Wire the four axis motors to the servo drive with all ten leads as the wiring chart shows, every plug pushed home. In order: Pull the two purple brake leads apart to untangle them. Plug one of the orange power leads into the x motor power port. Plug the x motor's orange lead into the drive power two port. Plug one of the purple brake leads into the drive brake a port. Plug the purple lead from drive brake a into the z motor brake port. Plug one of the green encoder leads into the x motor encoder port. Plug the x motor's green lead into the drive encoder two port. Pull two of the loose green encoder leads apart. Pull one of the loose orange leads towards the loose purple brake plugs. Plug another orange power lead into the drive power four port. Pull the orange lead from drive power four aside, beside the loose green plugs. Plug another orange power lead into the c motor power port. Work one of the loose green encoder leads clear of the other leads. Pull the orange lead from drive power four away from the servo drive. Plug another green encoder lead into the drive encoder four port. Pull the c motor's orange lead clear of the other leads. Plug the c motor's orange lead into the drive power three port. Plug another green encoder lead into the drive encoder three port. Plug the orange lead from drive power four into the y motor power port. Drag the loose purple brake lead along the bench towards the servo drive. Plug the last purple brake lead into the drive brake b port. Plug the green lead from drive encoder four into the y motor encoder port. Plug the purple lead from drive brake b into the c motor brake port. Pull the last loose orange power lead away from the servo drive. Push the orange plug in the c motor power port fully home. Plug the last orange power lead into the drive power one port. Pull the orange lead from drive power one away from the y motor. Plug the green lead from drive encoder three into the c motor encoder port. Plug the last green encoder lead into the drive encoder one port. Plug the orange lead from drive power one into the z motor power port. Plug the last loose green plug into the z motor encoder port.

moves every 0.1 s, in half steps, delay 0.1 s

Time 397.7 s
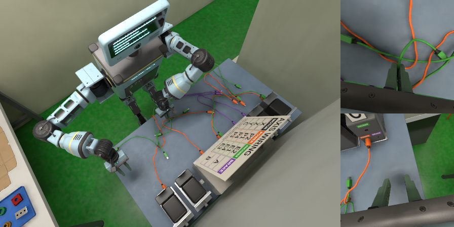C564 R424763290532587462424500435031e331711331 L476786382509599490423501436004e529689415

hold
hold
L503492497e494488501
L506482493e499482506
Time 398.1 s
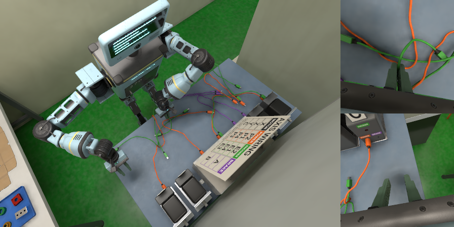C564 R424763290532587462424500435031e331711331 L476786381509599490423501436004e529688415

L511470488
L516462485
L521454482
L521452481
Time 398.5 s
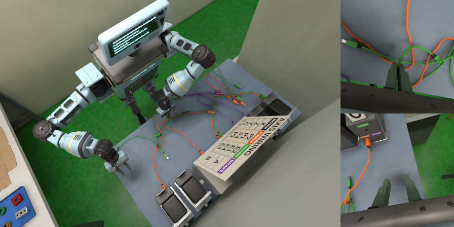C564 R424763290532587462424500435031e331711331 L480778378509599490423500436004e531683419

L519450482
L515450481
L509450480e499476512
L503448480502500500500e496476509
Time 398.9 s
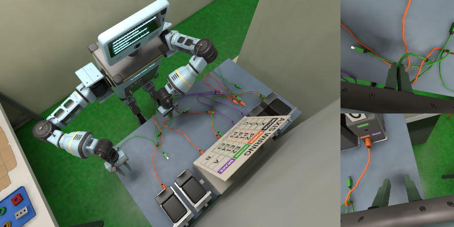C564 R424763290532587462424500435031e331711331 L483768375509599490423501436004e533680422

L497448481e494478507
L492450482501498502500e493482504
L490448481503500503500e489482501
L490448481
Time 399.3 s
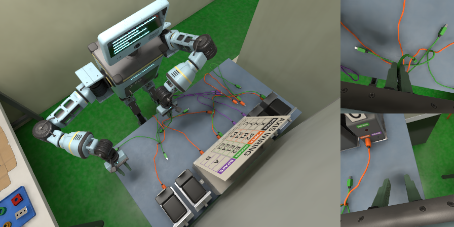C564 R424763290532587462424500435031e331710331 L482757370508599492424500435004e531675424

L490446481502500500500
L490446481503498503500
L490446483
L489448485503500503500
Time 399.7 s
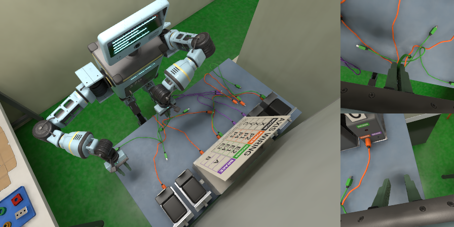C564 R424763290532587462424500435031e331710331 L479744366506600494424501435004e528671423

L488448489
L488452491501500502500e483478502
L489464493502500500500e485484501
L495476495502500500500e489494495
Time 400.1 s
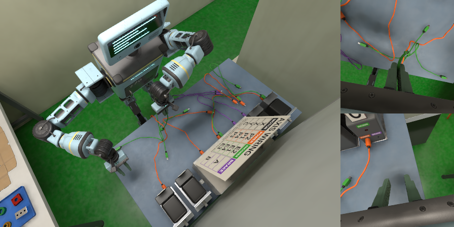C564 R424763290532587462424500435031e331711331 L477734364504600496424501435004e525668423

L499488498
hold
hold
L500500500
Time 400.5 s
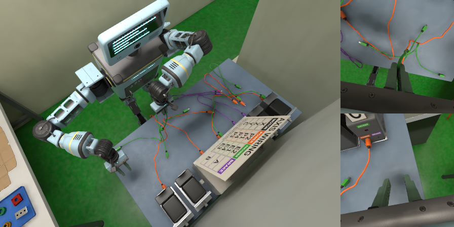C564 R424763290532587462424500435031e331711331 L477732363504600497424501435004e525667423

hold
hold
hold
hold
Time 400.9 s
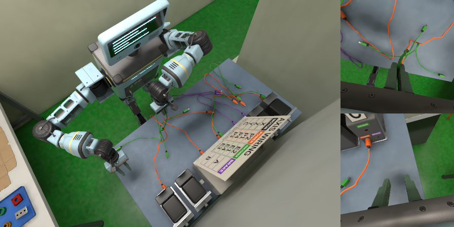C564 R424763290532587462424500435031e331711331 L477732363504600497424501435004e525667423

L495498497498506500500
L488498491497514497500
L480498483493526494500
L471496476489536493500
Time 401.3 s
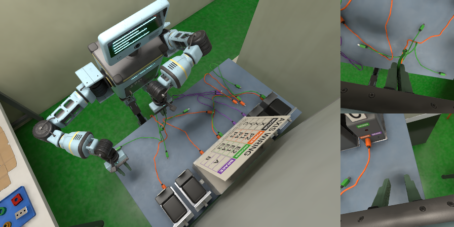C564 R424763290532587462424500435031e331711331 L474732361505600493417501444004e523668422

L465494473487542493500
L464494472485544494500e481498487
L462494472484544496500e486500490
L462494472484546496500e486504488
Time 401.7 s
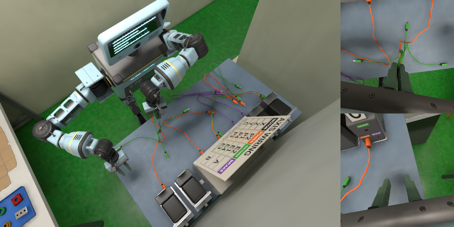C564 R424762290532587462424500435031e331710331 L466731355506598481404500474004e519668418

L462496470484546498500e491510487
L463492468484546500500e495512488
L464494471484544500500
L465496473485540501500
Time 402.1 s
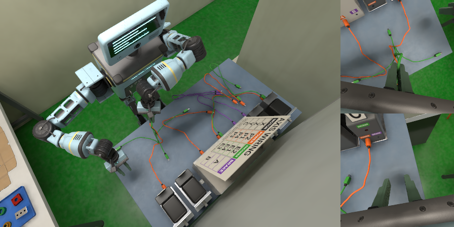C564 R424763290532587462424500435031e331710331 L458730349498595469400501508004e517671416

L474494479489532501500
L482496487491520502500
L493498494495510503500
hold
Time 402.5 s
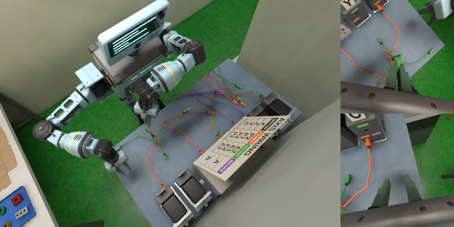C564 R424763290532587462424500435031e331710331 L454729345491593464403501525004e518673415

hold
hold
hold
hold
